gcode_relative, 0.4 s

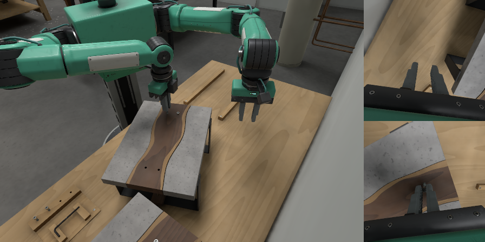R 504 3 960, 0 0 -100, -53 85 0, 9. L 730 168 993, 0 0 -100, -66 -75 -1, 26. Base. Camera 1068 -246 1471, -63 34 -69, 52 85 -5

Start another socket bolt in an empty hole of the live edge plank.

T1 G91 G1 X0.2 Y0.6 Z-14.2 A-0.1 B0.1 C-11.5 S0.5
